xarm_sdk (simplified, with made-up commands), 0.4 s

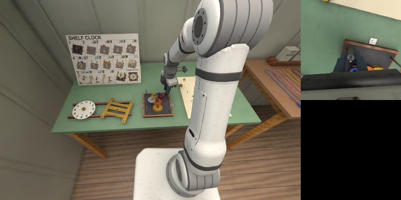R 505 49 60, 0 0 -100, -94 -35 0, 24. Camera -2 150 625, 60 0 -80, 0 -100 0
arm.set_servo_cartesian([505.4, 49.1, 59.9, 179.9, 0.0, -69.3])
arm.set_gripper_position(182)

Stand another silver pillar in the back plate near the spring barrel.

arm.set_servo_cartesian([511.1, 18.0, 112.1, 179.8, 0.1, -66.0])
